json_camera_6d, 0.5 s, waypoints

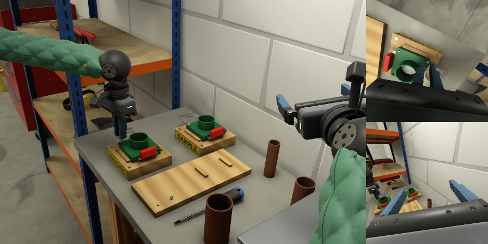R 244 -49 625, 1 -41 91, 98 -16 -8, 110. L -187 33 995, -2 88 48, -70 -35 62, 14. Base. Camera 599, 2 -88 -48
{"right": {"position": [0.244, -0.049, 0.625], "rotation": [-0.179, -0.897, -0.405, 0.984, -0.160, -0.082], "gripper": 0.110}, "left": {"position": [-0.187, 0.033, 0.995], "rotation": [-0.711, 0.325, -0.623, -0.703, -0.350, 0.620], "gripper": 0.014}, "base": [0.000, 0.000, 0.000]}

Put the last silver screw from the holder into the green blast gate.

{"right": {"position": [0.244, -0.048, 0.625], "rotation": [-0.179, -0.896, -0.406, 0.984, -0.159, -0.083], "gripper": 0.110}, "left": {"position": [-0.143, 0.039, 0.936], "rotation": [0.227, 0.466, -0.855, -0.974, 0.095, -0.207], "gripper": 0.014}, "base": [0.000, 0.000, 0.000]}
